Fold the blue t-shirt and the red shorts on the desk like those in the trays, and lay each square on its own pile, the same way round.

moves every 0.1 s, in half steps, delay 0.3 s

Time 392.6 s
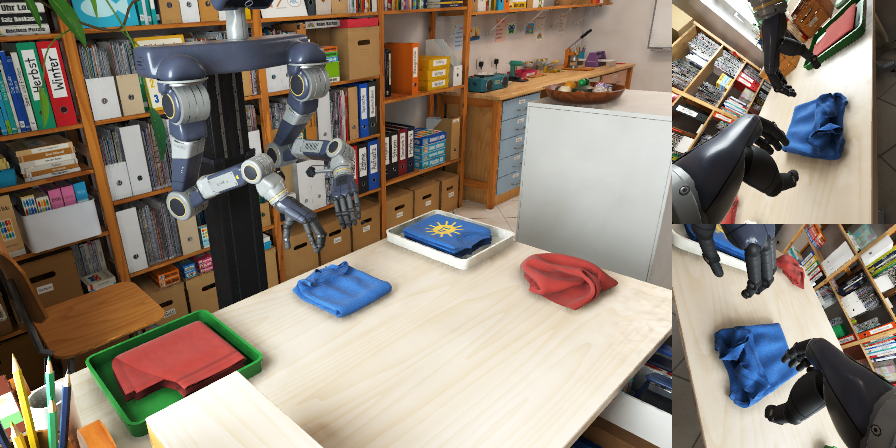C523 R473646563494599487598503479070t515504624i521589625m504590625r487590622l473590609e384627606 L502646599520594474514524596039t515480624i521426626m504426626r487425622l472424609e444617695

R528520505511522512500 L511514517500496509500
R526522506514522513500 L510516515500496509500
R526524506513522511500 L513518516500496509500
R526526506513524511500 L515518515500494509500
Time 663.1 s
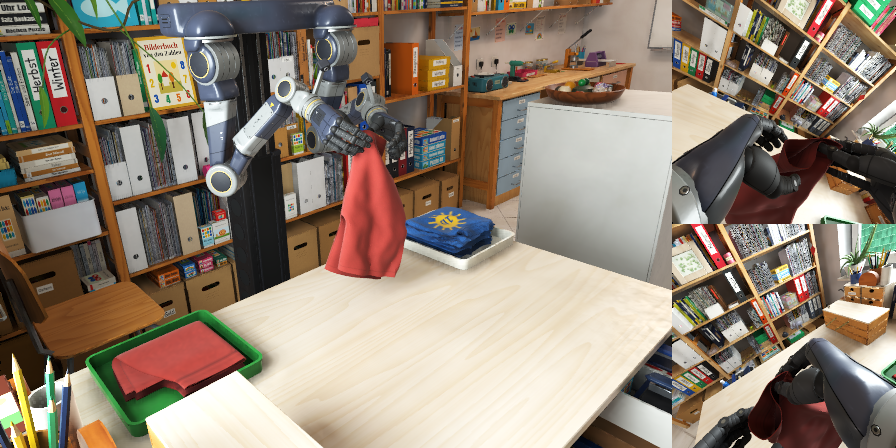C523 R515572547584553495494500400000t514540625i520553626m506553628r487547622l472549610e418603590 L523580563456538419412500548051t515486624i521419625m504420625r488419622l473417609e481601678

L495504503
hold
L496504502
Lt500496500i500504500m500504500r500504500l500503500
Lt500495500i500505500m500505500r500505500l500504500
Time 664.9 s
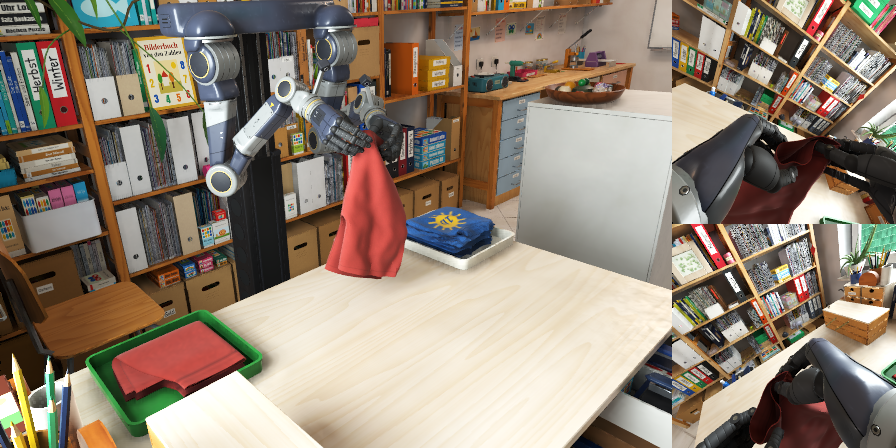C523 R515572547584553495494500400000t514540625i520553626m506553628r487547622l472549610e418603590 L522581561456538419412500548023t516475624i521436625m504436626r488438622l472432609e482601677

Lt500495500i500506500m500506500r500506500l500506500
Lt500495500i500506500m500506500r500505500l500506500
Lt500495500i500506499m500506499r500505500l500506500
Lt500495500i500506499m500506499r500504500l500506500
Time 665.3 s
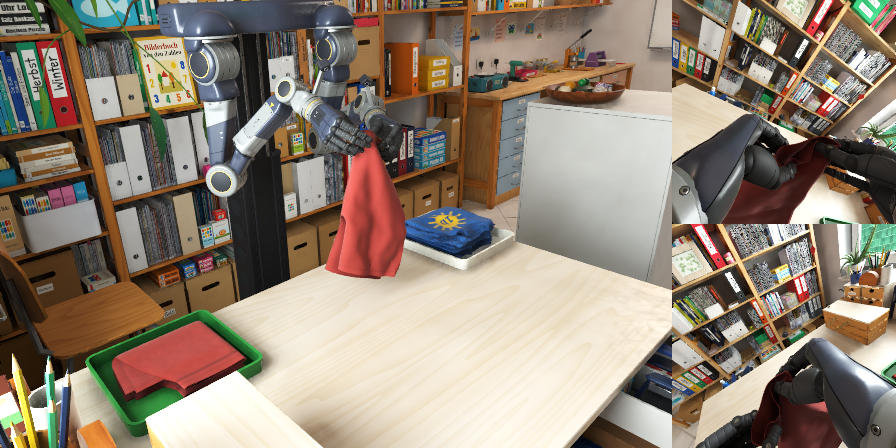C523 R515572547584553495494500400000t514540625i520553626m506553628r487547622l472549610e418603590 L522581561456538419412500548011t515469624i521443626m504444626r488445622l472440609e482601677

Lt500494500i500506499l501506500
Lt500492499
Lt501485495i499508497m501506497
Lt503472489i498515494m501509495
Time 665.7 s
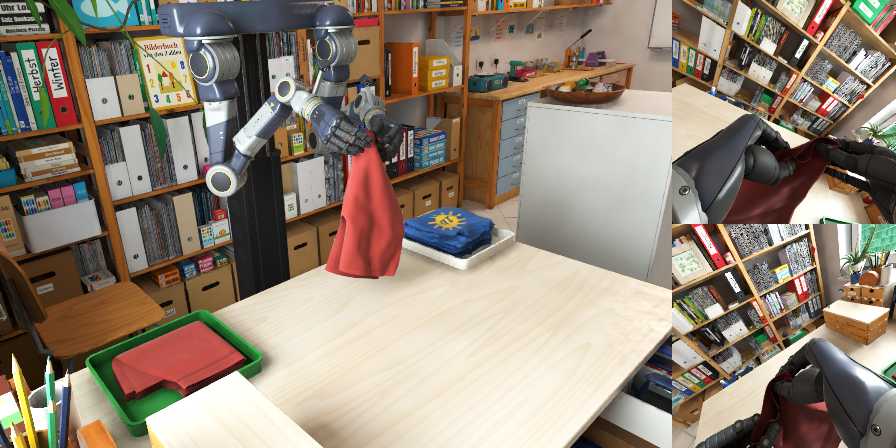C523 R515572547584553495494500400000t514540625i520553626m506553628r487547622l472549610e418603590 L522581561456538419412500548001t515465625i521448626m504450626r487452622l472447610e482601677

Lt504463482i497521490m502512493
hold
Li495520491m503510495
hold
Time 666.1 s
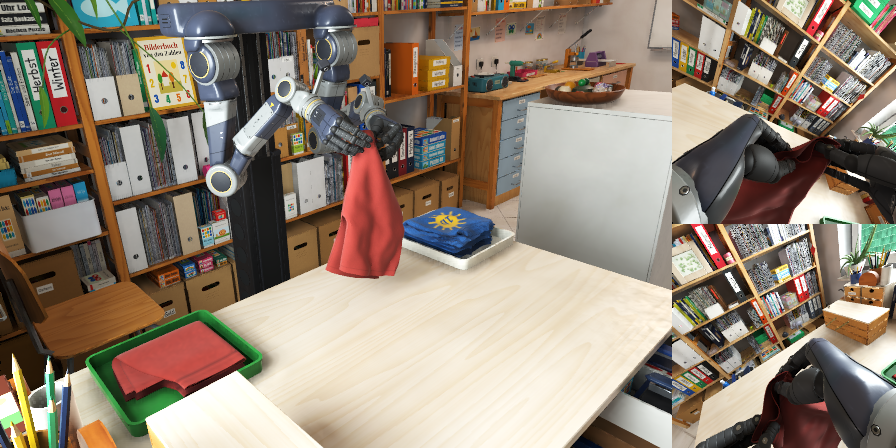C523 R515572547584553495494500400000t514540625i520553626m506553628r487547622l472549610e418603590 L522581561456538419412500548000t515464625i522449626m503451627r487453622l473451610e482601677

Li497521490
hold
hold
hold
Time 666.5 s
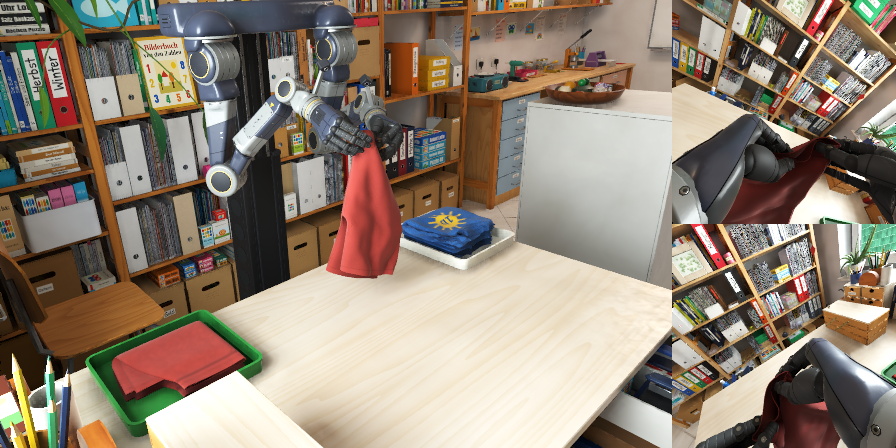C523 R515572547584553495494500400000t514540625i520553626m506553628r487548622l472549610e418603590 L522581561456538419412500548000t515462625i521449626m502453626r487453622l473451610e482601677

hold
hold
hold
hold
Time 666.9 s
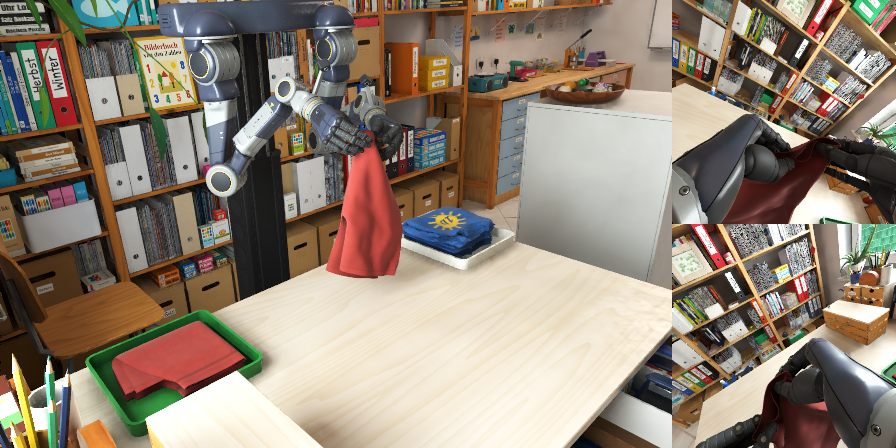C523 R515572547584553495494500400000t514540625i520553626m506553628r487548622l472549610e418603590 L522581561456538419412500548000t515462625i522448626m502453626r487453622l473451610e482601677

hold
hold
hold
hold
hold
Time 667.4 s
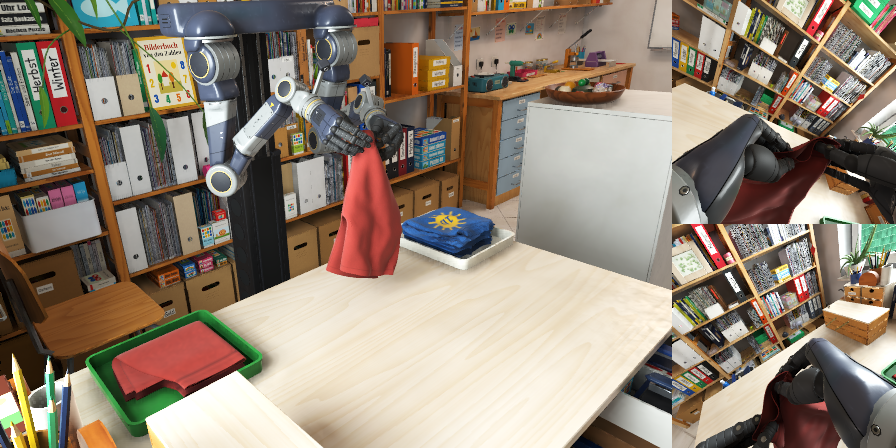C523 R515572547584553495494500400000t514540625i520553626m506553628r487548622l472549610e418603590 L522581561456538419412500548000t515462625i522448626m502453626r487453622l473451610e482601677

hold
hold
hold
hold
hold
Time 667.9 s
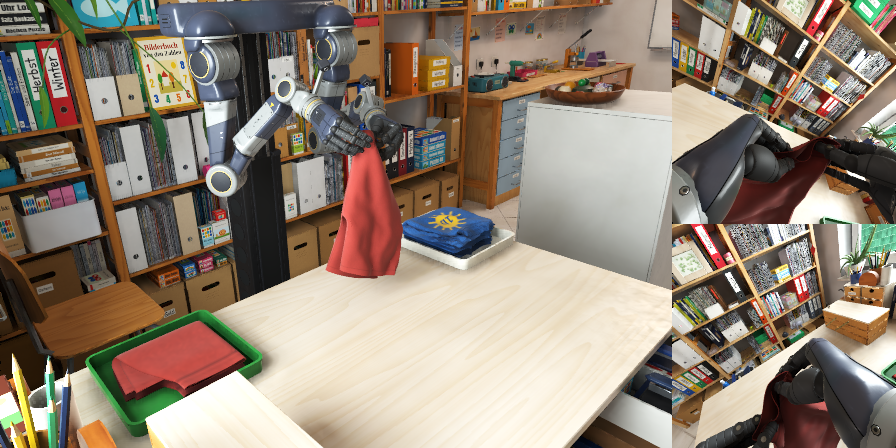C523 R515572547584553495494500400000t514540625i520553626m506553628r487548622l472549610e418603590 L522581561456538419412500548000t515462625i522448626m502453626r487453622l473451610e482601677

hold
hold
hold
hold
L495502503
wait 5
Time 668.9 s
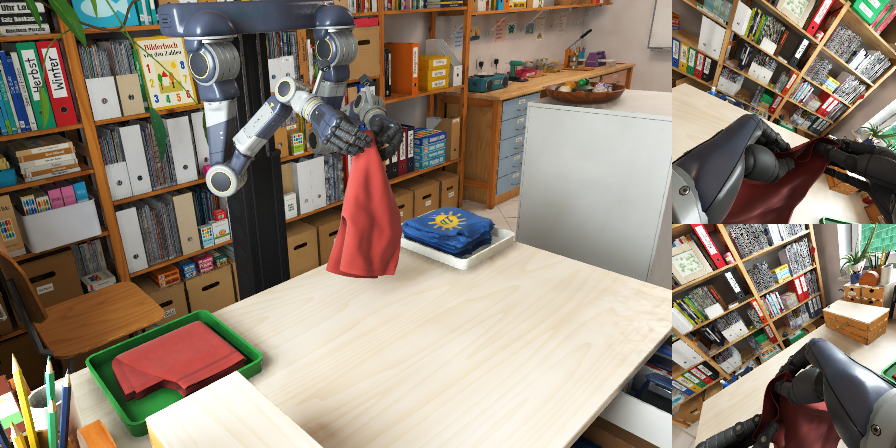C523 R515572547584553495494500400000t514540625i520553626m506553628r487548622l472549610e418603590 L522581561456538419412500548000t515462625i522448626m502453626r487453622l473451610e482601677

hold
hold
hold
hold
hold
